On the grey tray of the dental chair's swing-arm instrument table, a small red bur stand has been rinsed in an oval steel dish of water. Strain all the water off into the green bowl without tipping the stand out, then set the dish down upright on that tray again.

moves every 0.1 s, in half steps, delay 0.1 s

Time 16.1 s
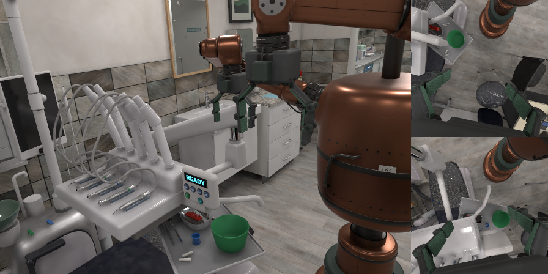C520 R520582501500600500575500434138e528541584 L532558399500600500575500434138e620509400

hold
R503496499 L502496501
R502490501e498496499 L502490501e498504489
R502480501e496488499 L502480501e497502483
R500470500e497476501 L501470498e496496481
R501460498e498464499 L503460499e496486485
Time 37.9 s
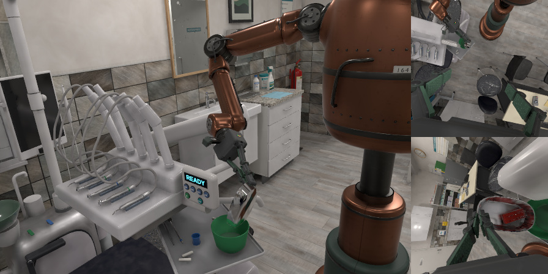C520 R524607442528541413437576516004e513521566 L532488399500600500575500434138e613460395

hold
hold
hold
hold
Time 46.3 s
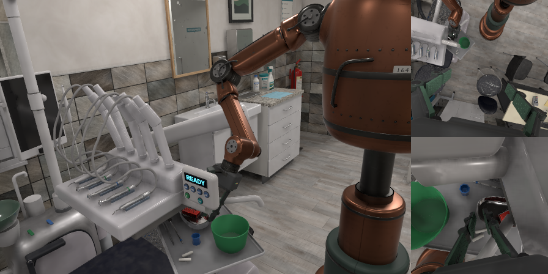C520 R493655477456589488427472563022e518545556 L532488399500600500575500434138e613460395

R540418512500500500540
R552412516500500500540
R562410519500500500540
R568410521501500498540
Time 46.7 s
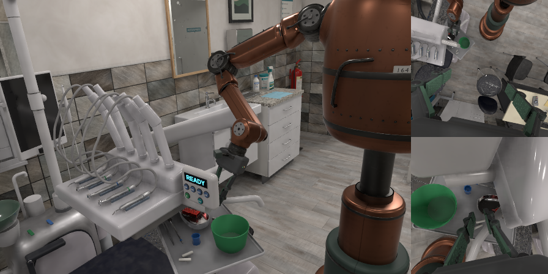C520 R501640479456589488427473563030e516537561 L532488399500600500575500434138e613460395

R569410522501500498536
R566420520
R557432519
R543450514
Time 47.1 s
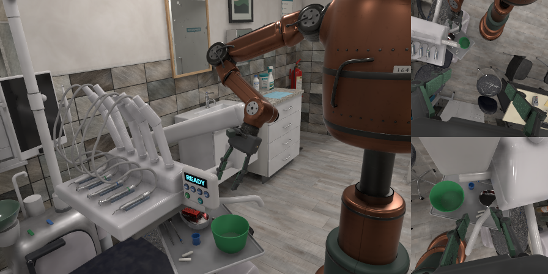C520 R512625483456589487427473563065e515529566 L532488399500600500575500434138e613460395

R529466510
R518482505
hold
hold
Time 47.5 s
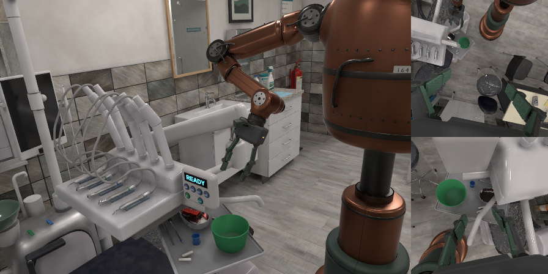C520 R517619484456589488427473563070e515526568 L532488399500600500575500434138e613460395

hold
R500498500
hold
hold
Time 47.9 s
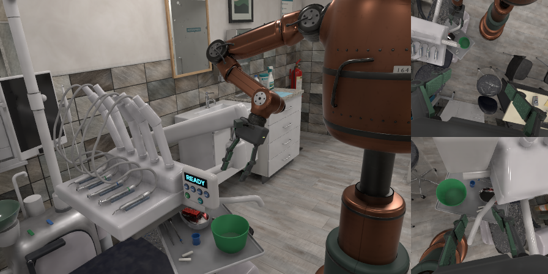C520 R518619484457589488427473563070e515526568 L532488399500600500575500434138e613460395

hold
hold
hold
hold
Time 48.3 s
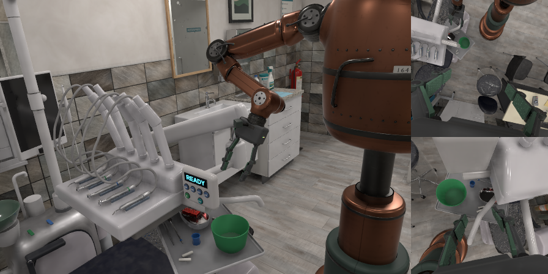C520 R517619484457589488427473563070e515526568 L532488399500600500575500434138e613460395

hold
hold
hold
hold
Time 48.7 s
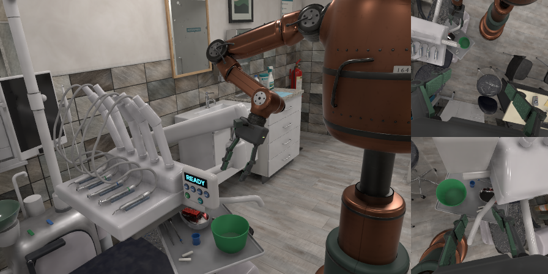C520 R517619484457589488427473563070e515526568 L532488399500600500575500434138e613460395

hold
hold
hold
hold
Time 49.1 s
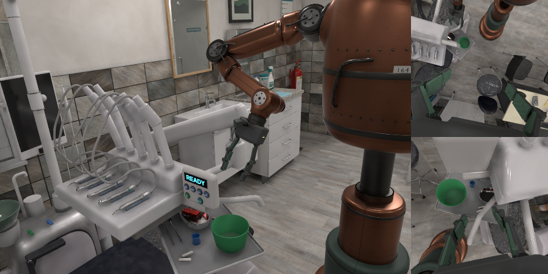C520 R517619484457589488427473563070e515526568 L532488399500600500575500434138e613460395

done
